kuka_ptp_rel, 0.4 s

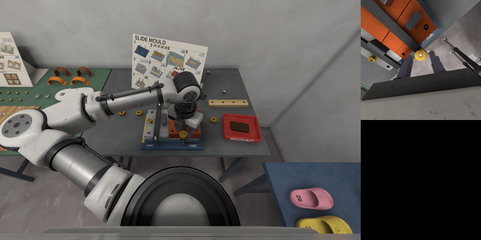R joints -68 93 83 142 -97 -92 137, 537 -15 125, 0 0 -100, -52 -86 -1, 45. Torso joints 648. Base. Head 0 54. Camera 243 0 609, 58 0 -81, 0 -100 0

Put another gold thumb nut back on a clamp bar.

PTP_REL {A1 12.73, A2 4.01, A3 1.92, A4 -10.02, A5 -1.12, A6 2.69, A7 -39.13}
GRIP(47.7)
